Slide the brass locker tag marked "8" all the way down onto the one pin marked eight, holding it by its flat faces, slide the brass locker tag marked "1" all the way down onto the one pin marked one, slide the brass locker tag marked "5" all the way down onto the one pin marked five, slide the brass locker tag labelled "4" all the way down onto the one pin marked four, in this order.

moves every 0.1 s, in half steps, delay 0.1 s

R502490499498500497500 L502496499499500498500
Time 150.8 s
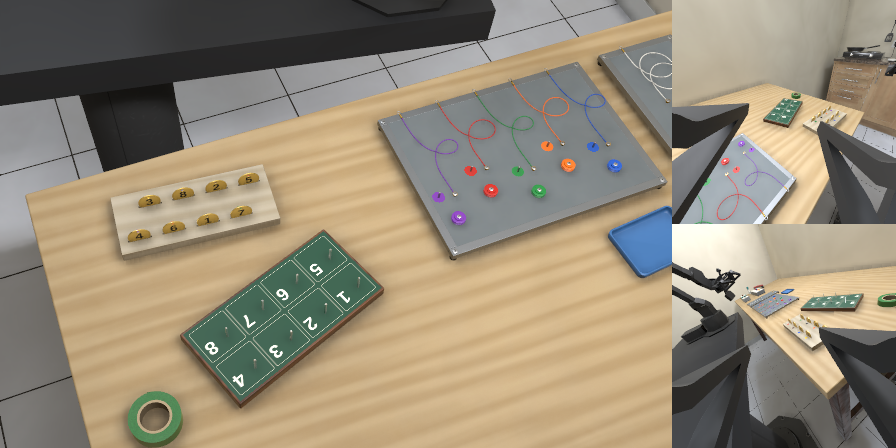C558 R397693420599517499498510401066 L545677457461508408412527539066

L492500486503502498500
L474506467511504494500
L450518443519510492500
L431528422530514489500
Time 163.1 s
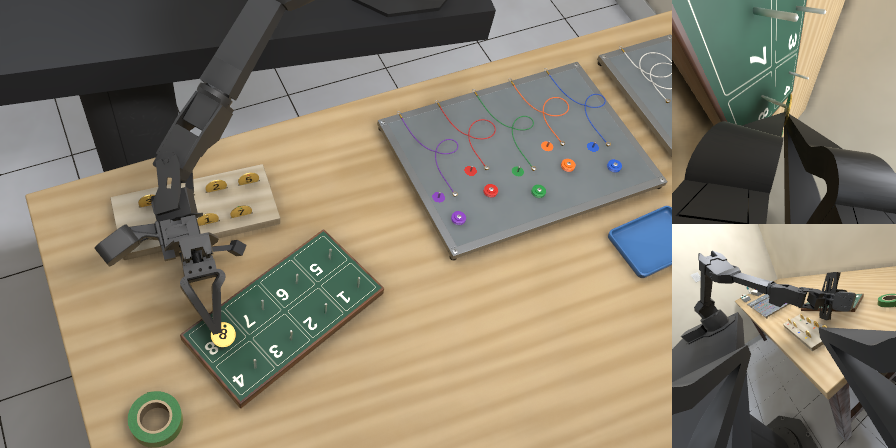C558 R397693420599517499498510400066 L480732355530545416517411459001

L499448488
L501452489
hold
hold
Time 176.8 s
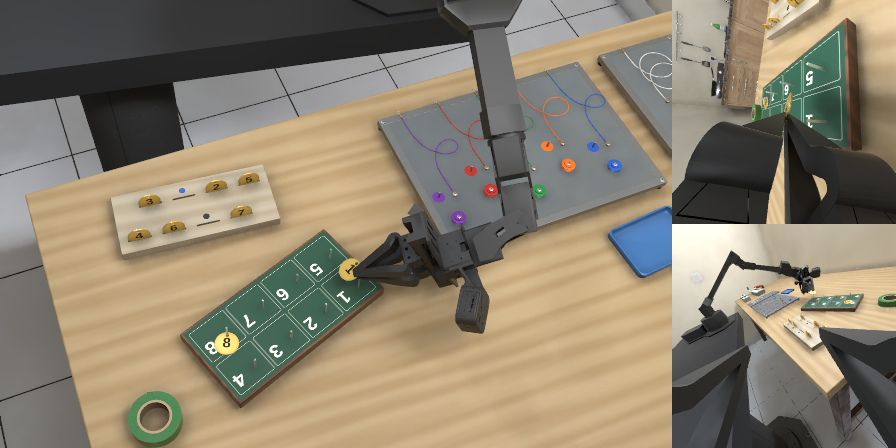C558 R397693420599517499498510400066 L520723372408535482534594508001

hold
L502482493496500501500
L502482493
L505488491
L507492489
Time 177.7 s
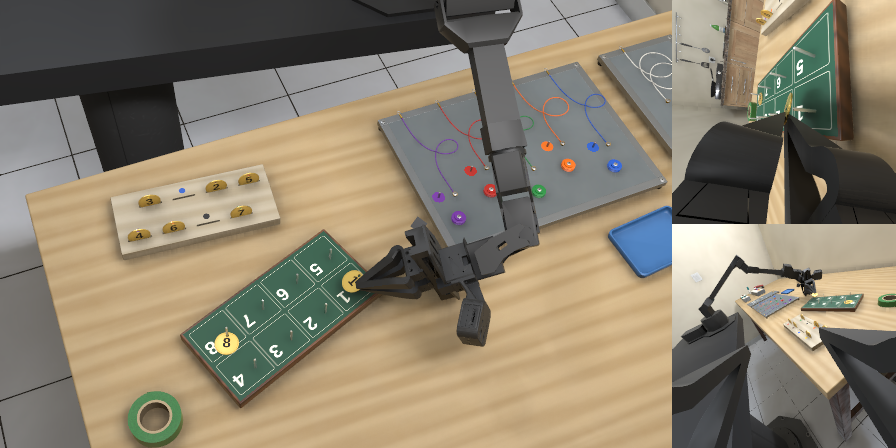C558 R397693420599517499498510400066 L521726371408535483534594507001

L505492493
L507500492
L507500492
hold
hold
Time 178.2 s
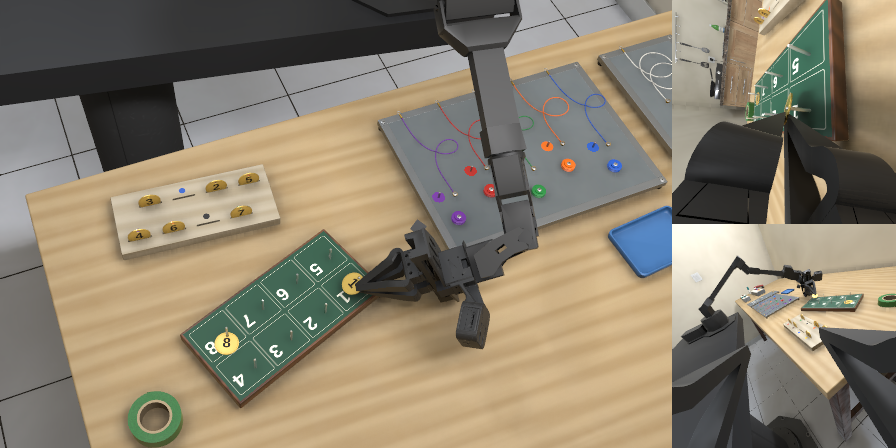C558 R397693420599517499498510400066 L521728371408535483534594508001

hold
L507482492494500499510
L507482492494500499507
hold
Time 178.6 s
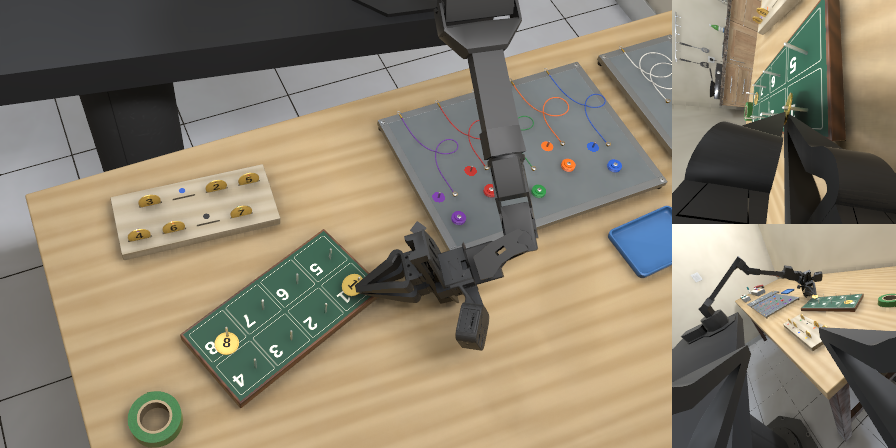C558 R397693420599517499498510400066 L521729371408535483534594508009

hold
L505482493494500499520
hold
hold
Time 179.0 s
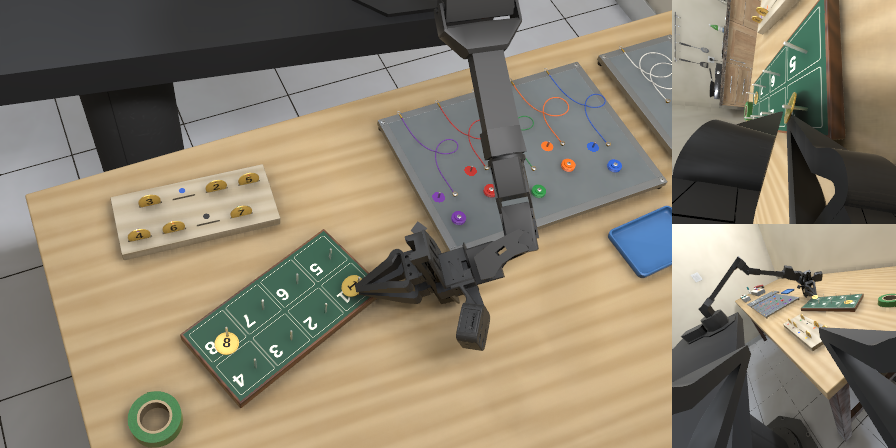C558 R397693420599517499498510400066 L521729370408535483534594507018

hold
hold
hold
hold
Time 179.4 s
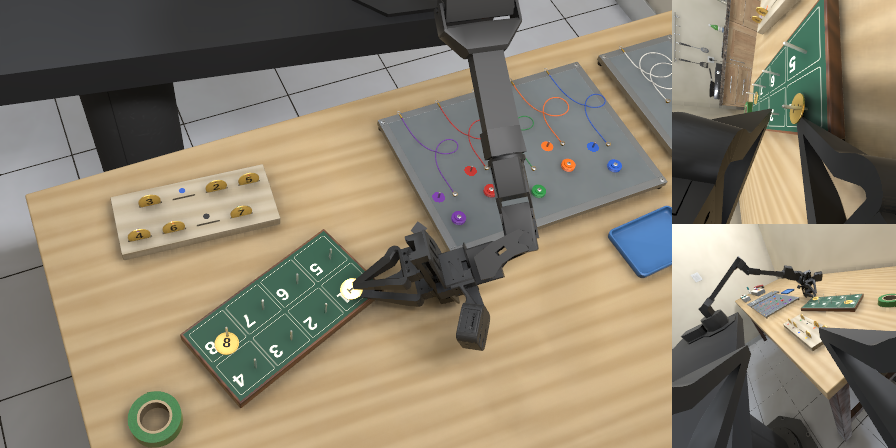C558 R397693420599517499498510400066 L521729370408535483534594507026

L519460492493500498500
L531442491491498495500
L533438487495494484500
L525436480496488472474
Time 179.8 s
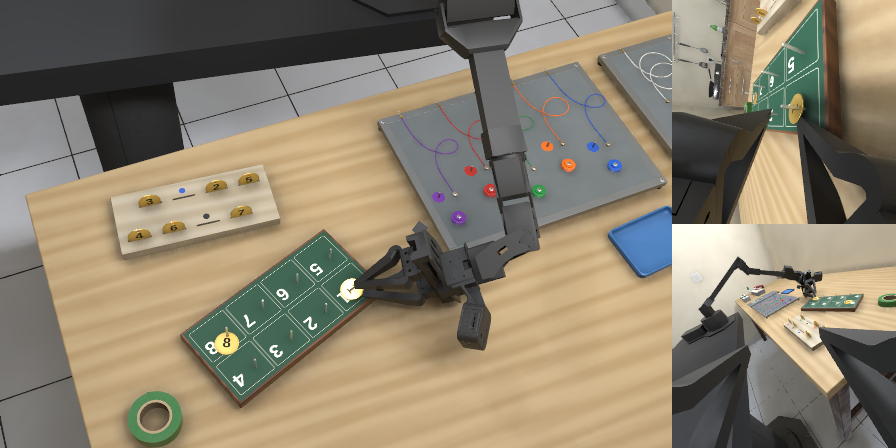C558 R397693420599517499498510400066 L522729371408536484535593508026

L511440476502484463500
L497448474503484459500
L492456473504486456500
L491458472502486455500
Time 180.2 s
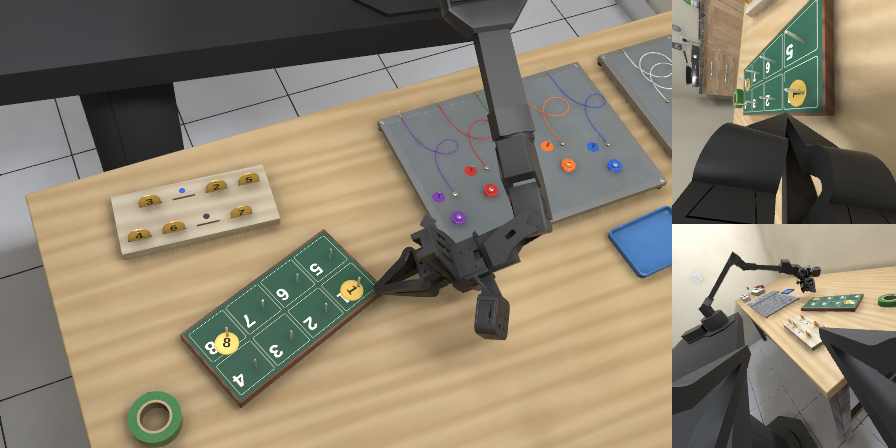C558 R397693420599517499498510400066 L526727369416551479548586516000

L496458470501486453500
L500456467500486454500
L501460469499488457500
L499462470497490464500
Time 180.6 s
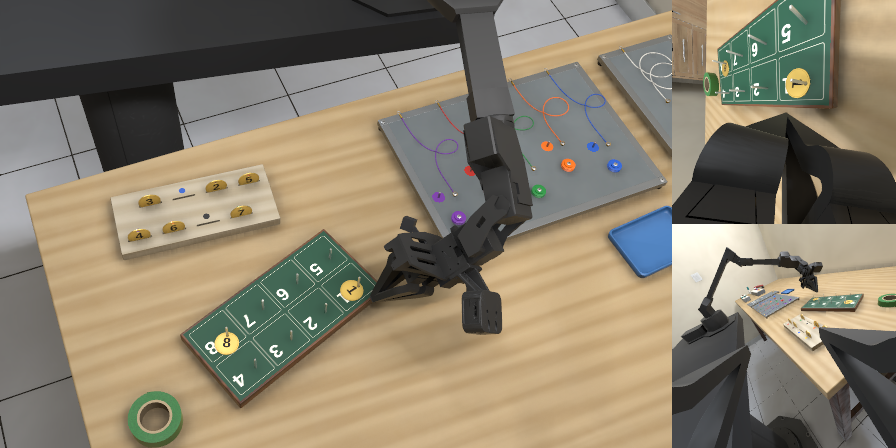C558 R397693420599517499498510400066 L525728367433571479565570528000

L497468474496492472500
L500472477494494479500
L501470482494496487500
L502468483
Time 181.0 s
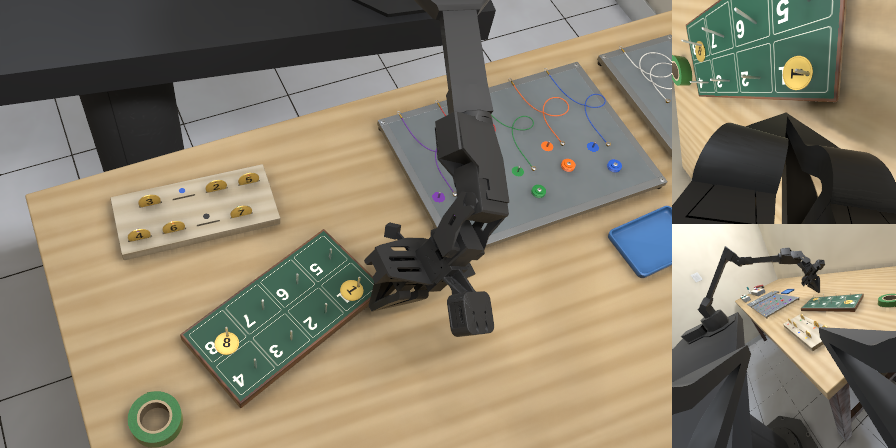C558 R397693420599517499498510400066 L524730365446582480574557534000

hold
hold
L498496497
L498514507493502501500
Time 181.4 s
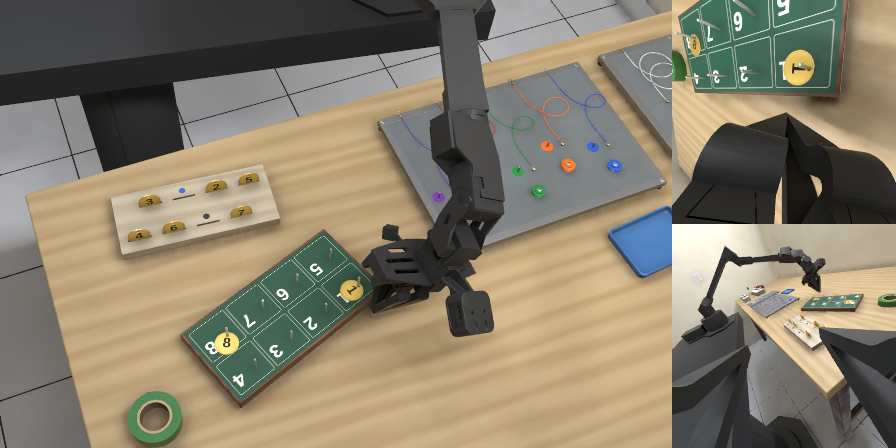C558 R397693420599517499498510400066 L525730364449584479576555535000

L496508514
L494482515490500500500
L494458518487498500500
L492444519
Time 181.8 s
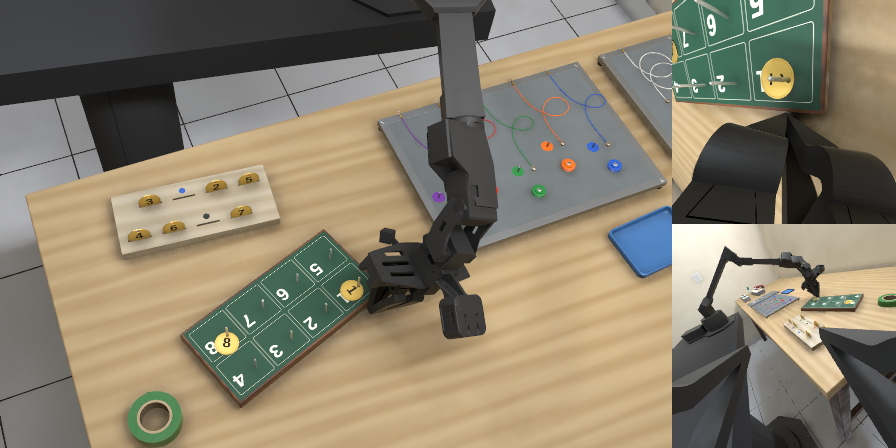C558 R397693420599517499498510400066 L524737368449584481576555535000

L491450525
L489456529
L489460531
L488464533493500501500
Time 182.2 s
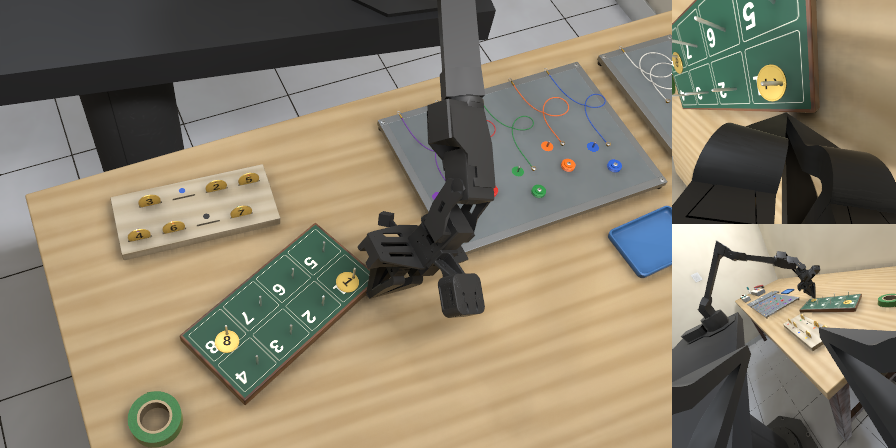C558 R397693420599517499498510400066 L524735373449583478576555534000

L486464531
L485466527494500499500
L486468518
hold
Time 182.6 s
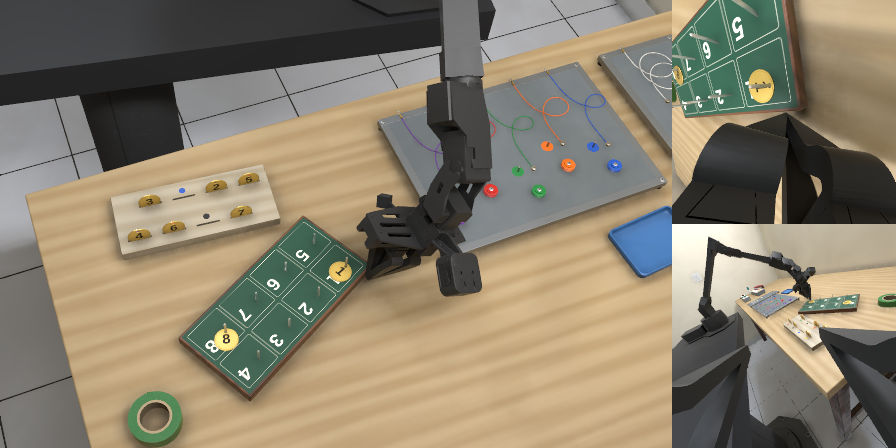C558 R397693420599517499498510400066 L524735379450583477576555535000

L486466498
hold
hold
L478464497
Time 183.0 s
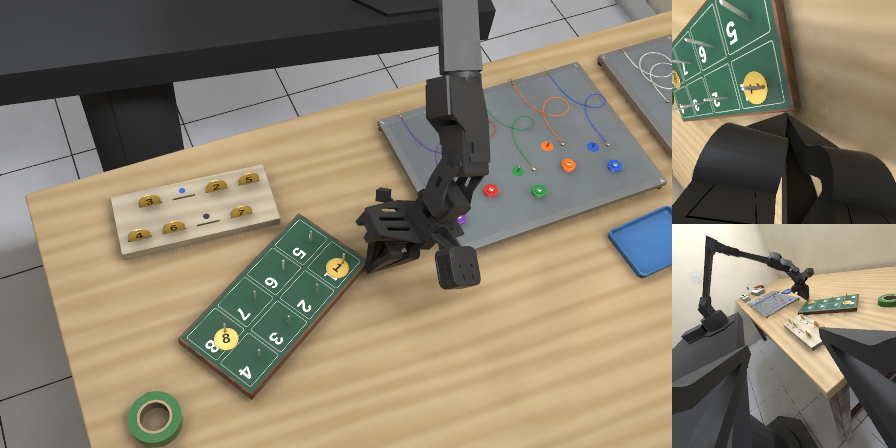C558 R397693420599517499498510400066 L524735381450584478576555536000

L470462501
L470462501
hold
hold
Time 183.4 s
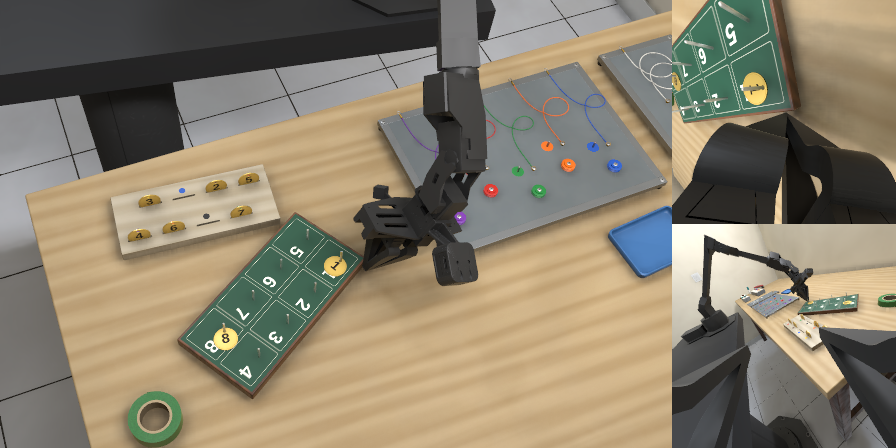C558 R397693420599517499498510400066 L523735382450584477576555536000

hold
hold
L489436483490504500500
L497408480
L493380488496498501500
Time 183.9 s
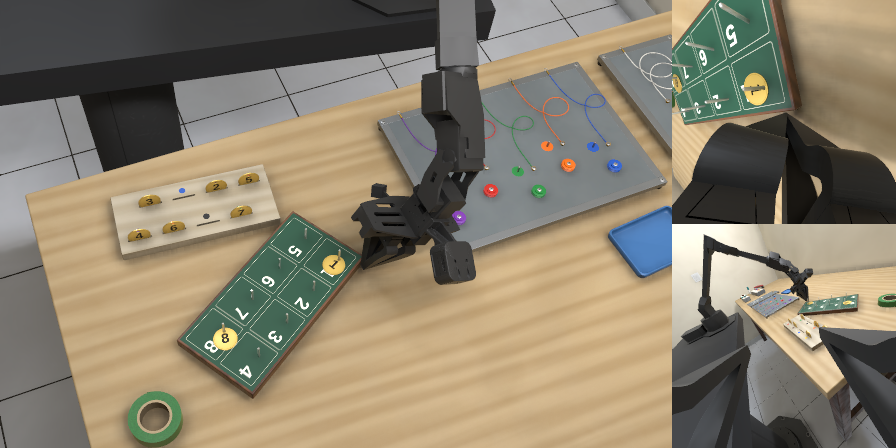C558 R397693420599517499498510400066 L522735382450584478576555536000

L488366497498490501526
L476382509505478503500
L467408516508472504500
L460440527514466504500
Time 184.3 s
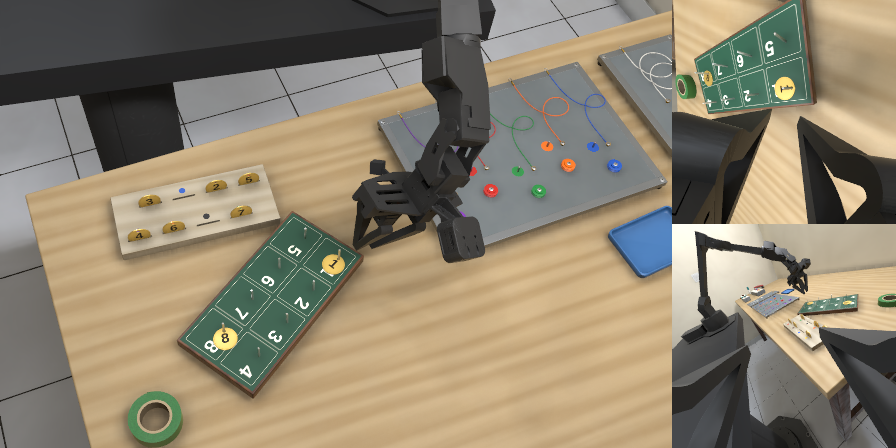C558 R397693420599517499498510400066 L521721383450584478571554545026

L460458529517464505500
L463464527517462505500
L463464527515462506500
L464464526515462506500
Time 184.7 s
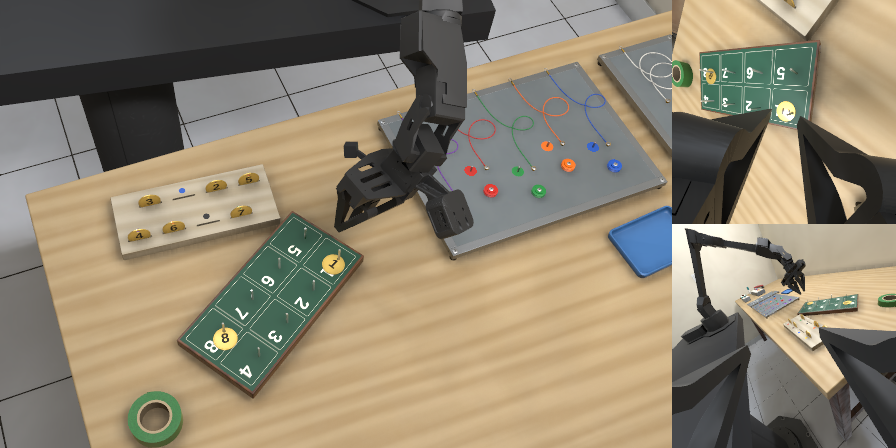C558 R397693420599517499498510400066 L515720389452585480557548566026

L464464526515462506500
L463464527515462506500
L464464528515462506500
L461464528515464506500
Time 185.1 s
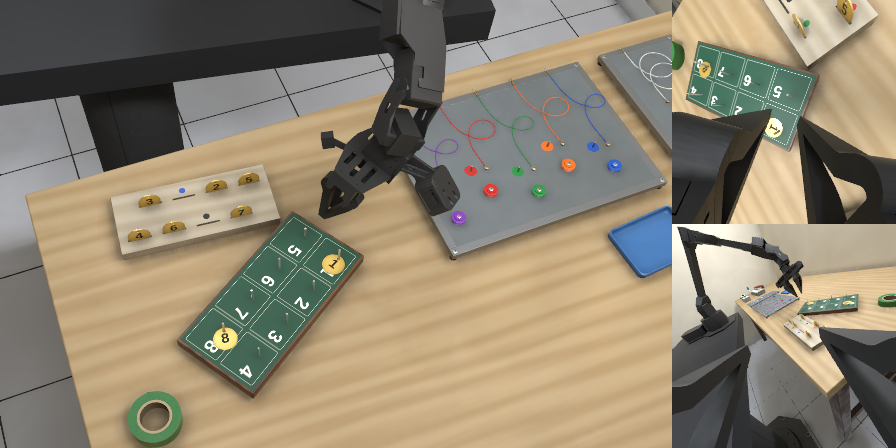C558 R397693420599517499498510400066 L509719394454587481538539584026

L460466529515464506500
L461468528515462506500
L460468527515462506500
L460470527517462505500
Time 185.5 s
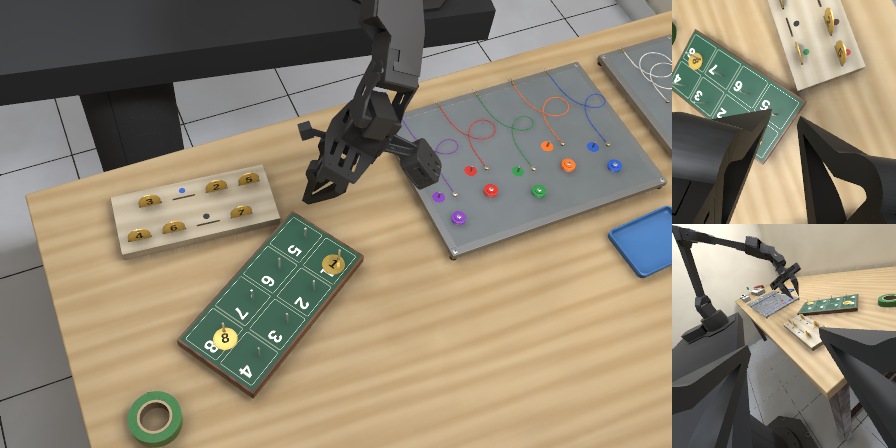C558 R397693420599517499498510400066 L503719400455588482517528595026

L460472527517462505500
L461472528515462506500
L461472528515462506500
L458474531516462508500
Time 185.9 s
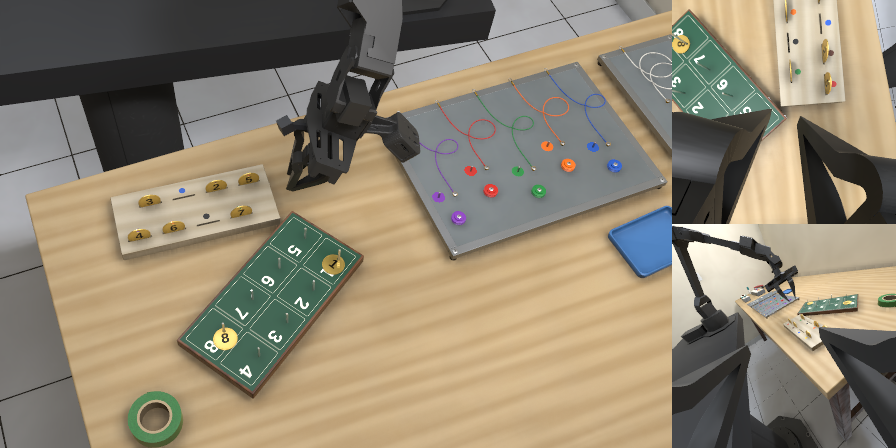C558 R397693420599517499498510400066 L497719405456589485494514599026

L454482532516462508500
L449500538515468506500
L447516539511474504500
L452526536507484502500
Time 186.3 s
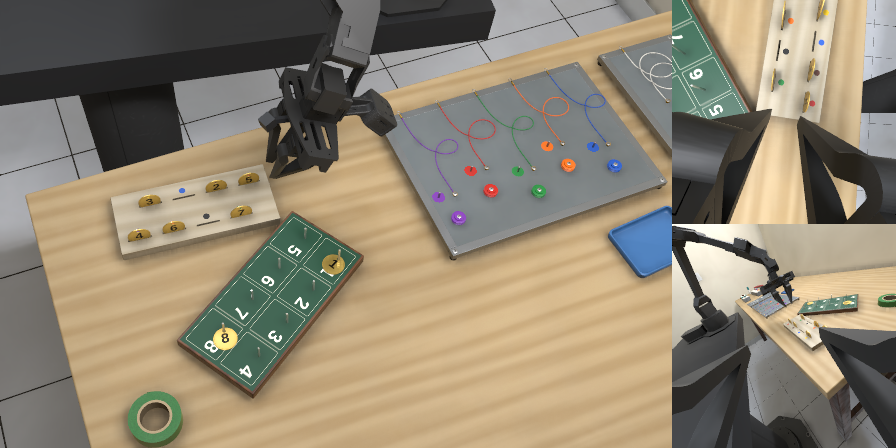C558 R397693420599517499498510400066 L490721411457589487473501596026

L463530527
L477522516
hold
hold
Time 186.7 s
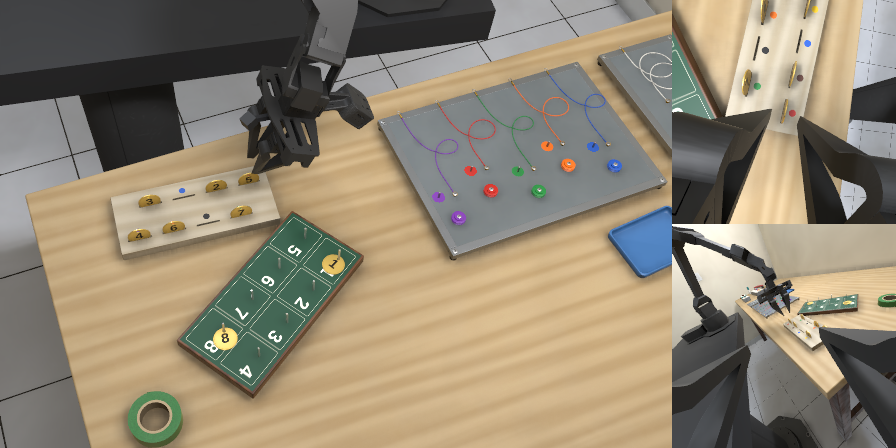C558 R397693420599517499498510400066 L485726416457590487468498595026

hold
L499510498
L502524499
L505536496
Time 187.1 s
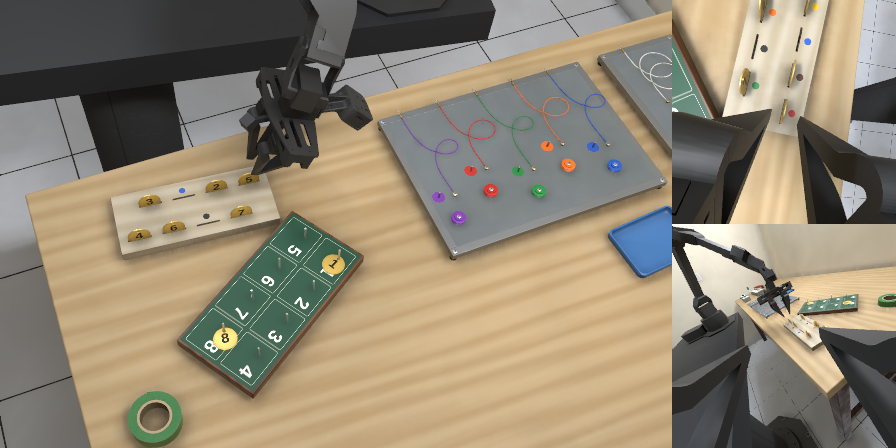C558 R397693420599517499498510400066 L485727416457590487468499595026

L506538495
L506528495
hold
hold
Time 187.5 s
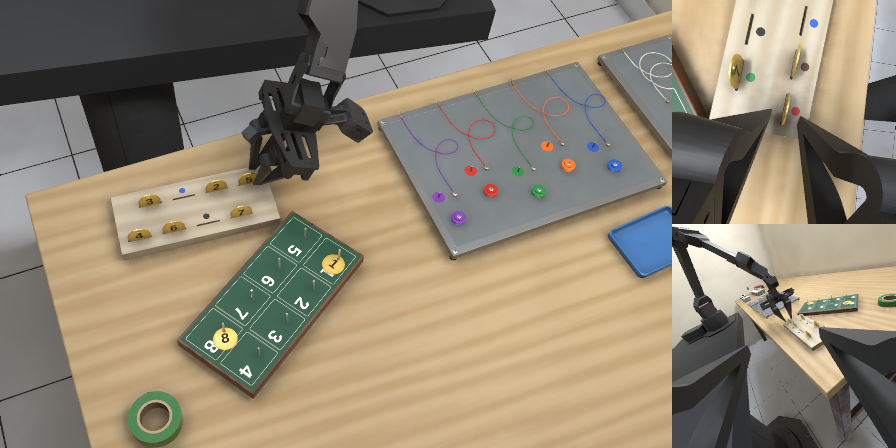C558 R397693420599517499498510400066 L485733416457590487469498595026

hold
L501496494500498500474
hold
hold
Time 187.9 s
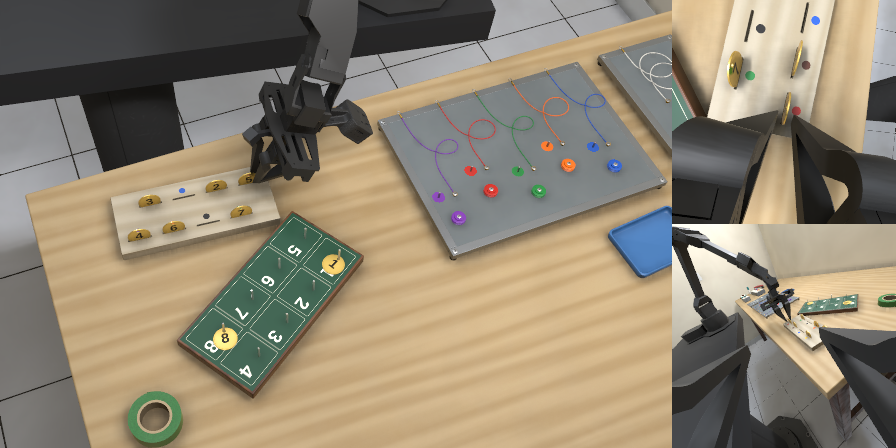C558 R397693420599517499498510400066 L485734416457590487468498595002

L499494496498500501500
hold
hold
L498452491494502502500
L499416486490502503500
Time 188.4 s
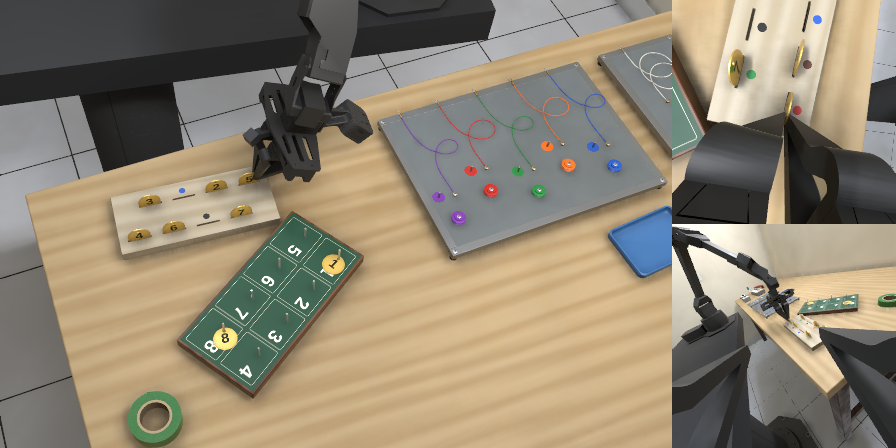C558 R397693420599517499498510400066 L485734416458590487468498595001

L505394481480508500500
L512390473465512497500
L521410465456514496500
L527432463451514496500
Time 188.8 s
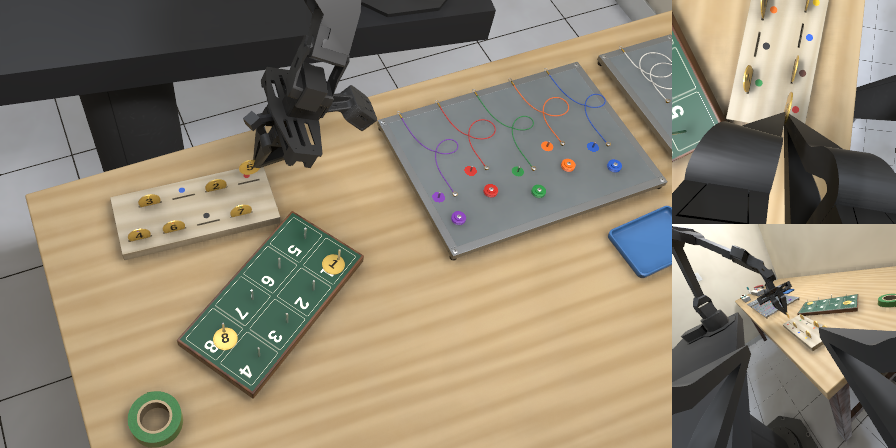C558 R397693420599517499498510400066 L486725416458589484471503596001

L529452462451514496500
L529460462449514494500
L529464462449514494500
L529466462449512494500
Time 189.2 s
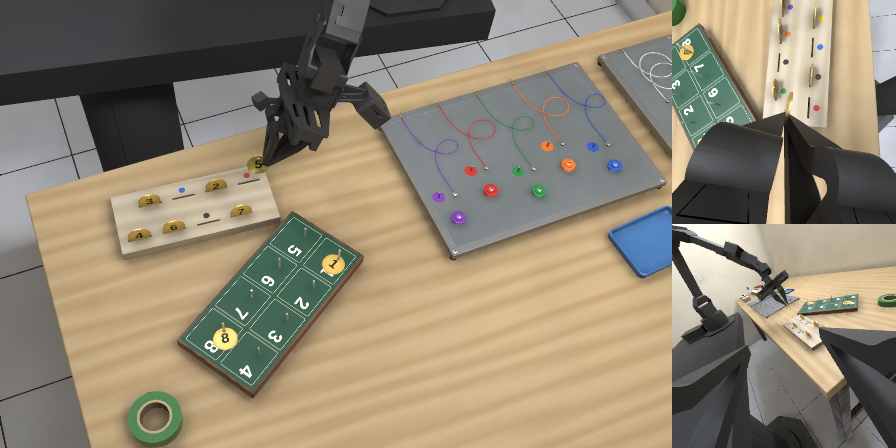C558 R397693420599517499498510400066 L490719411459585467482528594001

L529470462448512495500
L530476464451510496500
L531484465452510497500
L533490464455508498500
